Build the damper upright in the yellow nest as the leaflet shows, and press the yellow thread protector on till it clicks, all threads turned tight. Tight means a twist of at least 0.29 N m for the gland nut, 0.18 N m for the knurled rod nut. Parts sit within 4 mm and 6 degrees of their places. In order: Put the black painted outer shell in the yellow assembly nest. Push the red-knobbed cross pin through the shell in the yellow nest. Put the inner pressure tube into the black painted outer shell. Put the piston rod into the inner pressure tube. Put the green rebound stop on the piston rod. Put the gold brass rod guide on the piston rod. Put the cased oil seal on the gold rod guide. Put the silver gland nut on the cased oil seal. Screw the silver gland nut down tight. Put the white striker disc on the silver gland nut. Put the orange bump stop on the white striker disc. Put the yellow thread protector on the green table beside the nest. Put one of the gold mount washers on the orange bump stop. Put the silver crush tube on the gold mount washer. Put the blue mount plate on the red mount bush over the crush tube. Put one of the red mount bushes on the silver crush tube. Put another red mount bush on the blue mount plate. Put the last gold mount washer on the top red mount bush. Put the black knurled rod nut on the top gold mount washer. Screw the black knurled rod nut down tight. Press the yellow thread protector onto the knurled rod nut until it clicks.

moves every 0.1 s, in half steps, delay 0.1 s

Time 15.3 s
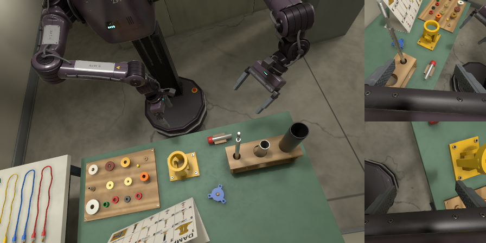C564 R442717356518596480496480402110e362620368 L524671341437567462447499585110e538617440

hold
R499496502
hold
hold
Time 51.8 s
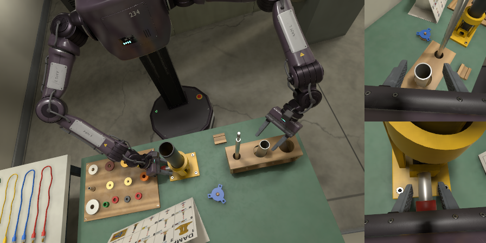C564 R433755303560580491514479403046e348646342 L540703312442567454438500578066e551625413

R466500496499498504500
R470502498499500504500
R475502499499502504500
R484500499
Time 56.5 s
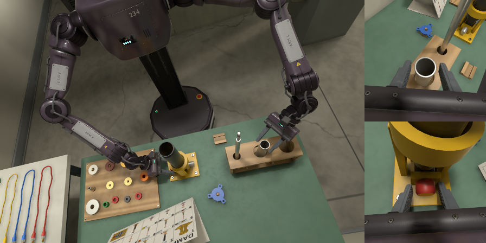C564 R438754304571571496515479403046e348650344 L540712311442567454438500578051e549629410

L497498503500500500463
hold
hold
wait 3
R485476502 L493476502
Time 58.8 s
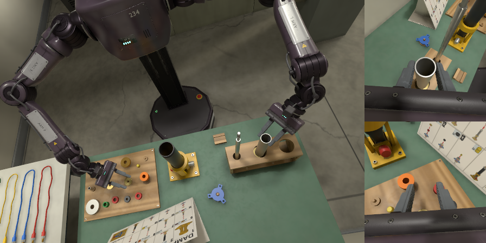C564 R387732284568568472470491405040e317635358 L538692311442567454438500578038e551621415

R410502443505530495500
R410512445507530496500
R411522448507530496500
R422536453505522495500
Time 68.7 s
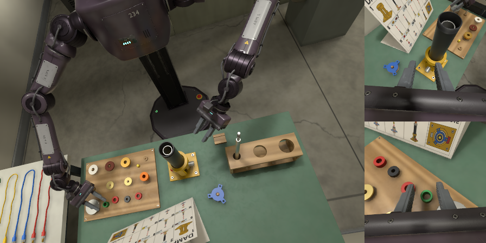C564 R352745262560567456441500419040e326649355 L483685316444566450435501576035e552619418

L599526512502496499500
L597522509500496500500
L593524508500496500500
L586524506500496500500
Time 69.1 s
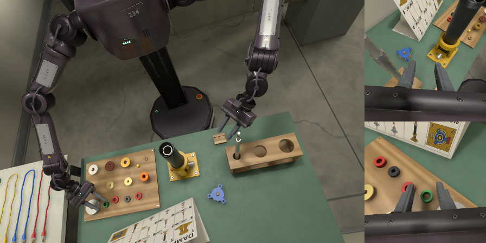C564 R352745262560567456441500419040e326649355 L505691318445567449433501574035e554620426

L564528493
L539530480500498500500
L516526473
L501520475
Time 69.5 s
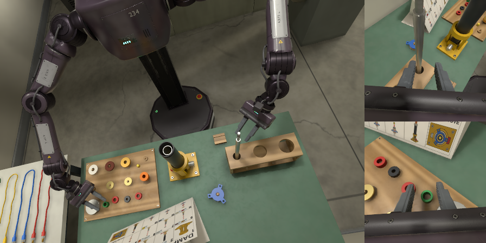C564 R352745262560567456441500419040e326649355 L519697316446566449431500573035e554622425

L496510486
hold
hold
hold
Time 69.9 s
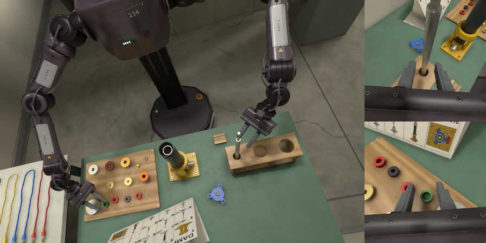C564 R352745262560567456441500419040e326649355 L519700312446567448431500572035e553623421

R501498502 L490500493500500500496
L478500481
L475498478e492496469
L477498479
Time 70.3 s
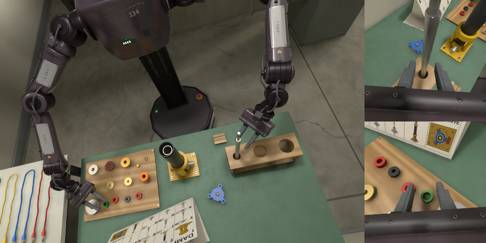C564 R352745262560567456441500419040e326649355 L517700310446567448431500572035e552623418

L480498484
L484498489
hold
L498498499
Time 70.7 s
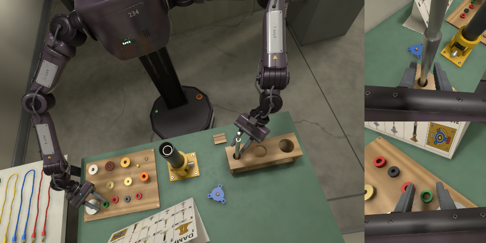C564 R352745262560567456441500419040e326649355 L513700306446567449431500572031e551623414

L501498502500500500470
hold
hold
L499498502
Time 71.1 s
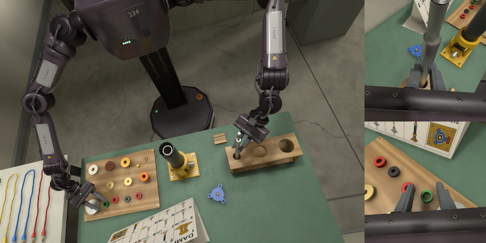C564 R352745262560567456441500419040e326649355 L513700306446567449431500572016e551623414

L499494502
L499476502
L501450502
L499416502
L499394504
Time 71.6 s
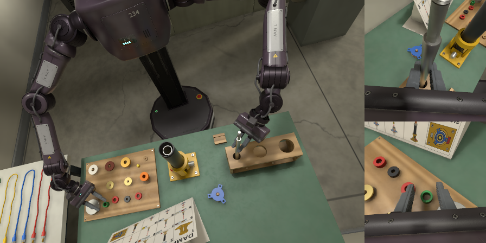C564 R352745262560567456441500419040e326649355 L513698306446567449431500572016e551621415

L499384504
L498384501
L489386501
L477390502
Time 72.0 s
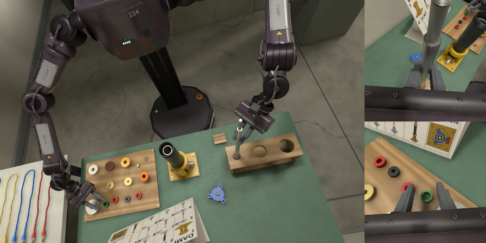C564 R352745262560567456441500419040e326649355 L513676306446567449431500572016e552615419

L455398504498502501500e494468492
L436406507498504501500e490466485
L425412508498506499500
L423416507498506499500
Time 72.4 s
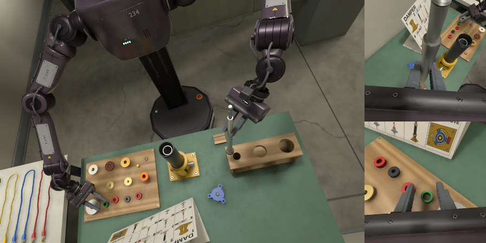C564 R353745262560567456441500419040e326649355 L504652306446567450432500573016e551608419

L423418507
L423418507498504501500
L425416508498506501500
L423420507
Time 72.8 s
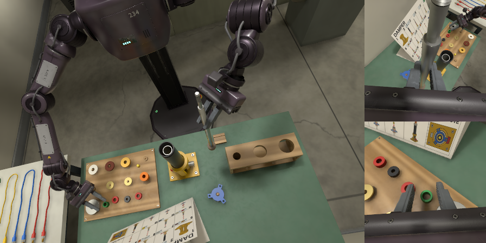C564 R352745262560567456441500419040e326649355 L487634307444567452435500576016e548602413

L418430504498504501500
L413444500e468466458
L412464496e465470455
L410482493e464476452
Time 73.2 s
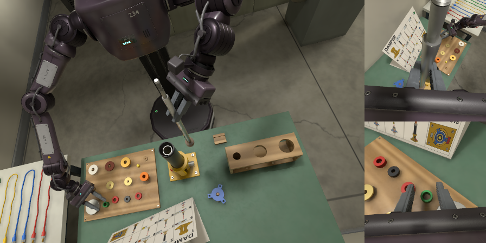C564 R352745262560567456441500419040e326649355 L468620308442567453437500578016e543594406

L417494493e464484452
L429500494500502500500e466490457
L457512498e477498471
L481524501e492508483
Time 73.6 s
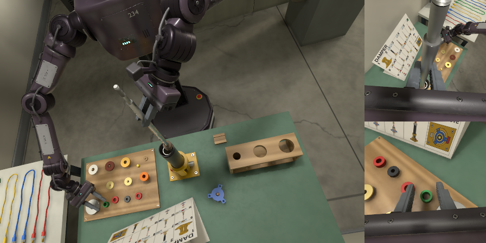C564 R352745262560567456441500419040e326649355 L449619305442567454437500578016e535590396

L497530503e502514492
L505528505
L505514505
L501502504
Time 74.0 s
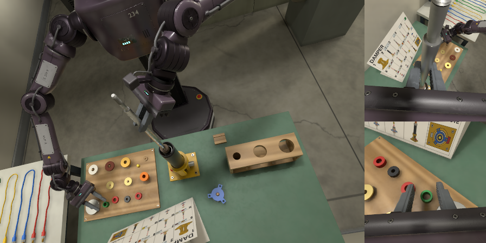C564 R352745262560567456441500419040e326649355 L447625305442567454438500578016e535593395

hold
hold
hold
L506498508
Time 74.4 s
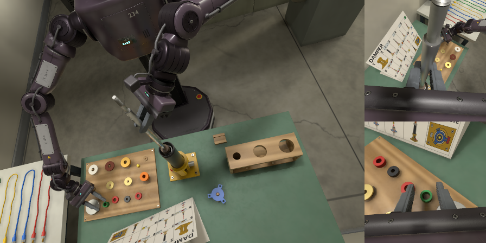C564 R352745262560567456441500419040e326649355 L446626305442567454438500578016e535593394

L507500510
L505502510
L504504507
L503506505
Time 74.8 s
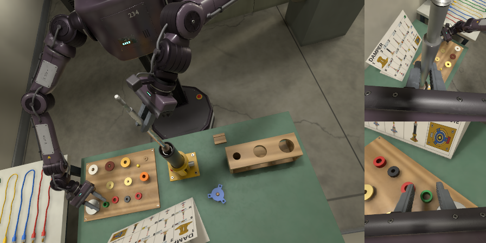C564 R352745262560567456441500419040e326649355 L447627306442567454438500578016e536594395

L503506505
L503506505
L503508505
L503496503
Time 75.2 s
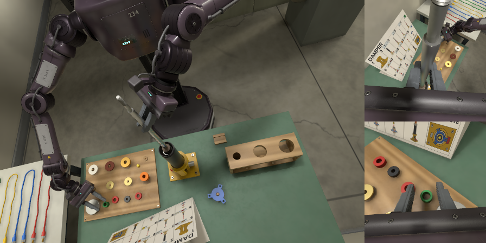C564 R352745262560567456441500419040e326649355 L447628306442567454438500578016e537594395

hold
hold
L501496504
hold
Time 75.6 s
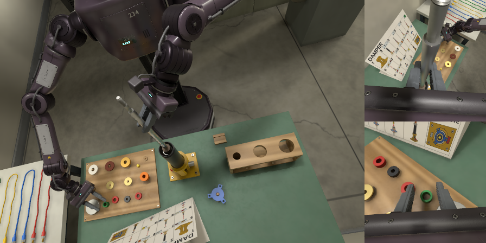C564 R352746262560567456441501419040e326649355 L447628305442567454438500578016e536594395

hold
L503488505
L503480505
L501480504
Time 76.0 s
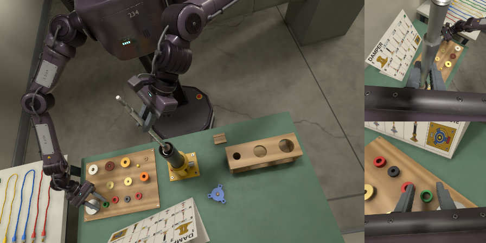C564 R352745262560567456441500419040e326649355 L447628306442567454438500578016e536594395

L501488504498500501500
hold
hold
hold
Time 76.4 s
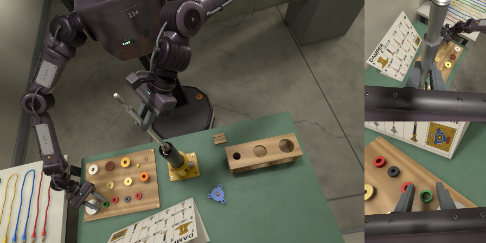C564 R352745262560567456441500419040e326649355 L447626306442567453438500578016e536593395

L502500501
L500504500
L502504501
L501504502
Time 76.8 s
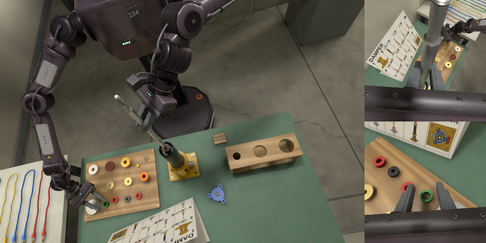C564 R352745262560567456441500419040e326649355 L447627305442567454438500578016e536594395

L503504505
L503506505
L503504505
L503504505
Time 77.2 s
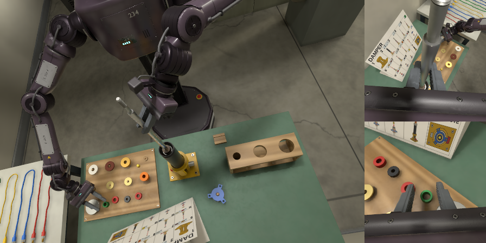C564 R352745262560567456441500419040e326649355 L447629305442567453438500578016e536595395

hold
hold
hold
hold
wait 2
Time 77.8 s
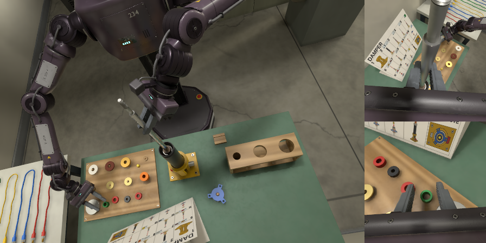C564 R352745262560567456441500419040e326649355 L447630305442567454438500578016e537595395

hold
R501520502 L502520509498500501500
R501542502 L502548509
R503544505 L504572507498500501500
R501532504500500500460 L505580505498500501500
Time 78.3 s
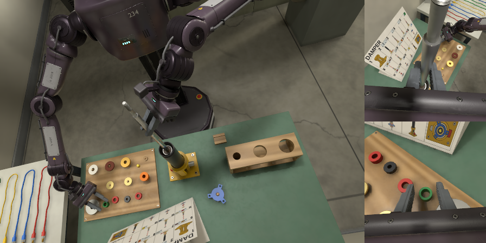C564 R352752262560567456441501419040e331654354 L447638306442566452438501578016e538598395

R503514505 L504588507
R502500507 L503586505e501532490
L501586504e496528486
L501584502
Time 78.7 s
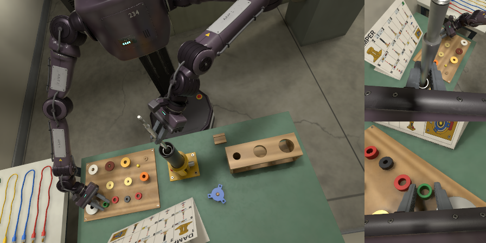C564 R352755261560567456441501419026e339661354 L447658306441565452438502578016e540607394

L503576503
L503558503
L503538505
L503522505
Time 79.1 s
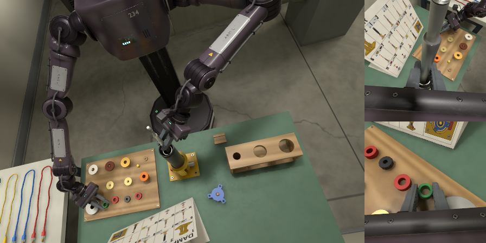C564 R352755261560567456441501419025e339661354 L447674305441565452437502578016e540614393

L503508505
hold
hold
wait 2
R503472503 L501498502500500500524
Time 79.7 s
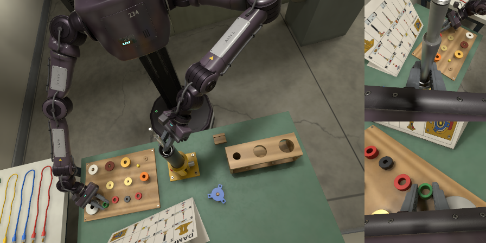C564 R352755261560567456441501419025e339661354 L447677305441565452438501578016e540616392

R503444503
R498416506 L501496504
R505398510
R518392516500496500500
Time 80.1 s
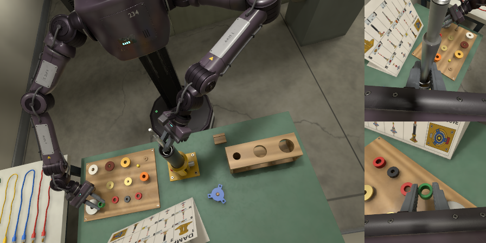C564 R352742262560567456440500420025e326649355 L447676305441565452438502578022e540616392

R533394522500492500500 L506502508
R548402530500490500500 L523500521499502502500
R558408537500488500500 L540498534498504506540
R565410541500486500500 L551504540495508509540
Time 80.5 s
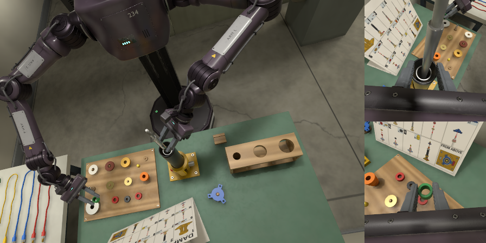C564 R358723266561567458444500417025e313632361 L449676307441565452438501578040e542616394

R565410541500486500500 L550514535494512513531
R563412541501486498500 L538522521493516519500
R564414539501486498500 L524526509491522523500
R564414537502486501500 L516532501490524526500
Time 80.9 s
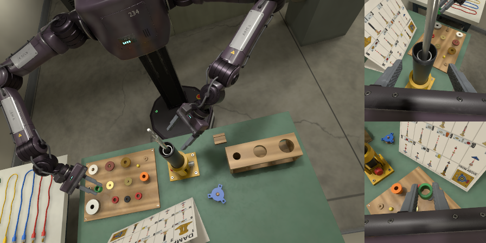C564 R374701276566567465453500412025e307624368 L459680314429555456447498585084e548620406

R562412538502486501500 L514536496488522526500
R561412540500488500500 L512540495488522526500
R563412541500488500500 L512538495488522526500
R563412541501486498500 L512540493488522526500
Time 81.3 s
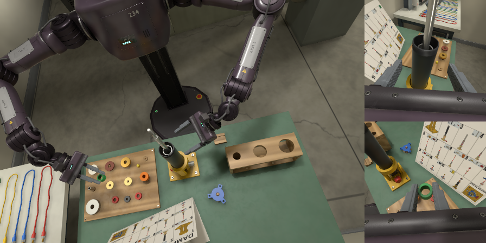C564 R387682284568567471462500408025e305621371 L462688312413536467463497593084e547628405

R564414539501486498500 L512540493488522526500
R564414539500486500500 L505544489489522524500
R563412541500488500500 L492544485492518521500
R561412540500488500500e519470476 L471538485494512515500
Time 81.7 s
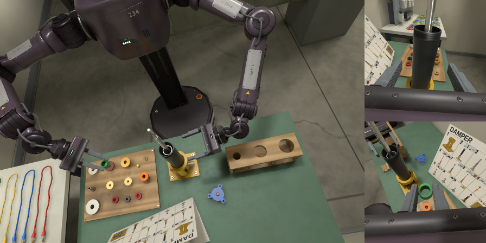C564 R400666291571567478470500405025e306617369 L464696310404518479478499598084e540640397

R561414542500486500500 L454526485495506509500
R561414542500486500500 L443516488
R563414543500488500500 L438508491500500500500
R566416540500488500500 L443504494
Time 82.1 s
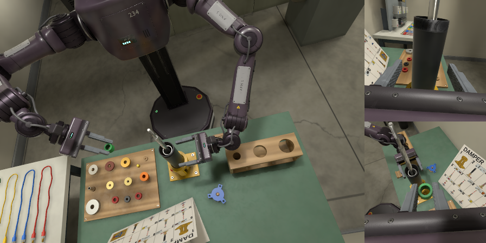C564 R415645300573567485480500402025e310611365 L453704306402510485485500599084e530649389

R569422536500488500500 L454502495500500500460
R576442526500490500500 L474500497500500500460
R581464515501494498500 L494498500500500500460
R569486507e545480467 L503500503
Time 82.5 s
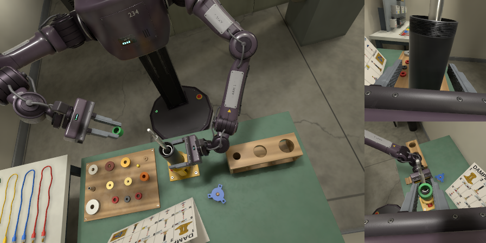C564 R430630307574567491488500401025e318604357 L445704305402510485485500599084e526651386

R549498502 L501498504500500500460
R525500501498500499500 L499498504500500500460
L499498502500500500490
L499498504500500500490
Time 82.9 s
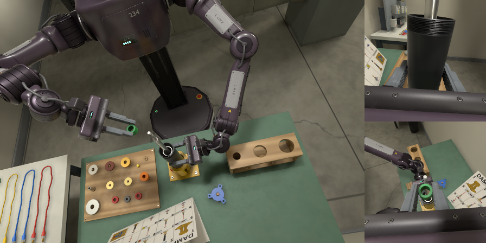C564 R440630306574567492489500401025e325601352 L445704305402510485485500599060e526651386

L499498504500500500490
hold
hold
hold
